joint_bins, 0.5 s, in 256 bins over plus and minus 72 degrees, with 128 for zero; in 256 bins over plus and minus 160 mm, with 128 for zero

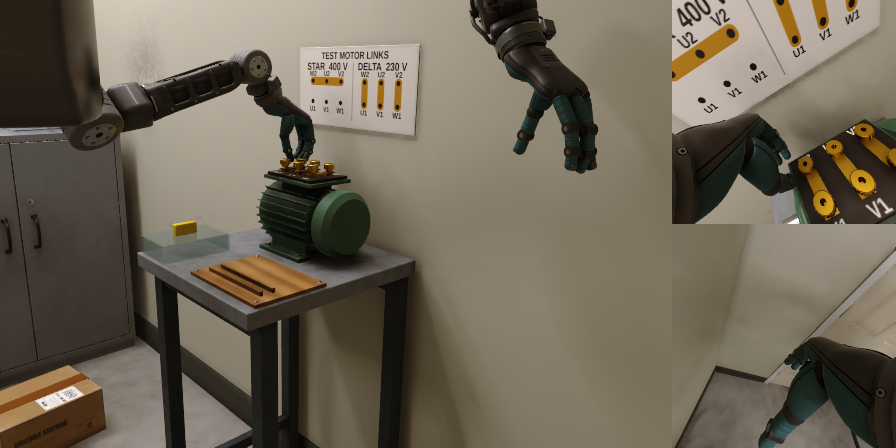R joints 106 -6 -127 50 -76 100 -40, 629 -66 277, 3 3 -100, -7 -100 -3, 96, tips 15 -12 123, 21 106 124, 4 106 125, -13 107 122. L joints 12 51 11 87 49 -71 7, 552 581 190, 2 -8 -100, -97 -25 0, 22, tips 14 -28 125, 21 -65 125, 4 -65 125, -12 -65 122. Torso joints 358. Base. Camera 31 -580 370, 46 85 -26, 88 -47 2

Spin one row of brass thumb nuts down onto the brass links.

128 128 128 128 128 128 128 255 128 128 128 128 128 128 128 128 128 128 128 128 120 128 134 135 129 127 130 55 129 129 128 128 128 128 128 128 128 128 128 128 128 128 128 128
